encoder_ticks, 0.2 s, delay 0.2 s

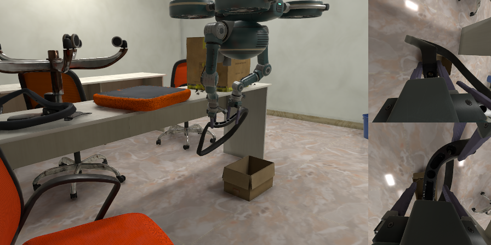R joints 5 30 -79 98 0 -70 -4, 136 -107 608, 18 -2 -98, 98 -9 18, 70. L joints -1 10 -56 68 0 -28 78, 216 -15 581, 35 -40 -85, 26 -83 50, 36. Torso joints 529. Camera -1031 1351 1075, 72 -64 -25, -67 -74 -1
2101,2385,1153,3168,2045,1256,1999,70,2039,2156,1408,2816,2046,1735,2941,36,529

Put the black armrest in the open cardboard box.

2101,2387,1152,3168,2045,1258,1997,19,2038,2163,1406,2820,2054,1749,2940,27,530
